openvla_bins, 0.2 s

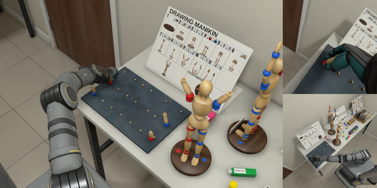R -141 -63 1446, -10 44 89, 71 -60 38, 16, tips 13 25 104, 20 54 105, 5 54 105. Base. Camera 1885, -1 -65 -76

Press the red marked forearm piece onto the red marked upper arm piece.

128 128 128 128 128 128 39 128 126 128 128 125 128 128 125 128 128 128 128
